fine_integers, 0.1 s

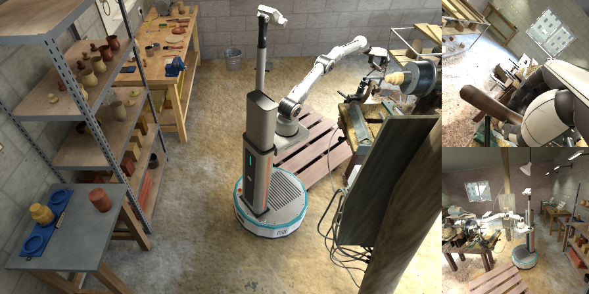R 967 19 273, 26 -24 -94, 85 -42 34, 26, tips 22 38 176, 30 86 178, 6 85 177, -18 81 172, -39 84 155. Base. Camera -969 -939 1387, 34 60 -72, 84 -53 -5
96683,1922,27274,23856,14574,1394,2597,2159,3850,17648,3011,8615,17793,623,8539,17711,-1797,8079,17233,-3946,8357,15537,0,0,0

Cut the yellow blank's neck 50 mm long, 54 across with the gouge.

96521,1399,27223,23863,14588,1288,1128,1466,6542,16769,2910,6993,17209,627,7705,17352,-1744,7780,17130,-3943,8354,15538,-5,-7,-3
